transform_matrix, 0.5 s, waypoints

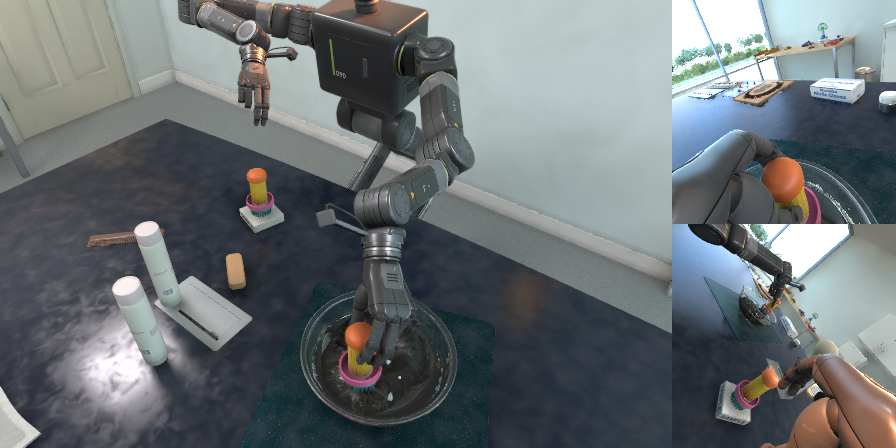R 406 -67 202, 38 17 -91, 53 76 37, 62, tips 15 8 124, 24 85 125, 6 86 125, -10 40 66, -21 39 60. L 757 528 159, 46 -2 -89, -46 -86 -21, 31, tips 15 -22 124, 24 -68 125, 6 -68 125, -10 -43 56, -22 -41 51. Base. Camera 1103 758 765, -59 -48 -65, -64 77 1
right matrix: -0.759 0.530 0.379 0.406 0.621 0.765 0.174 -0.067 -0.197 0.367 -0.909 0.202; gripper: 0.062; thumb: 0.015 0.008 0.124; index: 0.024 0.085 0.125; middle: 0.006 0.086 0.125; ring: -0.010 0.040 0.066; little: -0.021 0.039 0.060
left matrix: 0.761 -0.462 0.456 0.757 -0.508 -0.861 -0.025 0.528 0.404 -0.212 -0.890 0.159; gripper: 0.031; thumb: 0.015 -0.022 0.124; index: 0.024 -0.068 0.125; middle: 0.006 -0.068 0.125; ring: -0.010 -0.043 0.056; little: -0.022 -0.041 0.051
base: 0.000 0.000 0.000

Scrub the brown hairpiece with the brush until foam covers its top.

right matrix: -0.759 0.529 0.380 0.405 0.620 0.765 0.174 -0.066 -0.198 0.368 -0.909 0.203; gripper: 0.063; middle: 0.006 0.085 0.125; ring: -0.010 0.041 0.066; little: -0.021 0.039 0.059
left matrix: 0.761 -0.460 0.457 0.733 -0.506 -0.862 -0.026 0.559 0.406 -0.212 -0.889 0.158; gripper: 0.016; thumb: 0.018 -0.053 0.114; index: 0.022 -0.052 0.120; middle: 0.005 -0.053 0.119; ring: -0.010 -0.043 0.055; little: -0.021 -0.041 0.052
